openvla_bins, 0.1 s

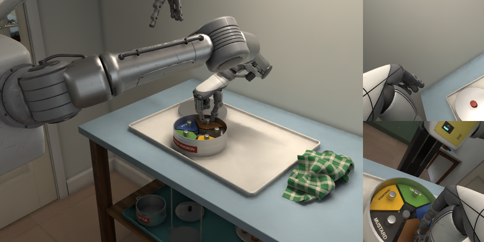R 82 -6 1284, -2 89 46, -95 13 -29, 4, tips 16 35 135, 18 61 136, 7 49 68, -12 46 60. L -47 -327 1296, -1 88 47, -63 36 -69, 104, tips 9 10 133, 25 -112 135, 6 -113 135, -11 -113 131. Base. Camera 669, 1 -88 -47

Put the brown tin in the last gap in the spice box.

128 129 129 128 128 128 0 128 128 128 128 128 128 128 128 128 128 128 128 128 128 128 128 128 128 255 128 128 128 128 128 128 128 128 128 128 128 128 128 128 128
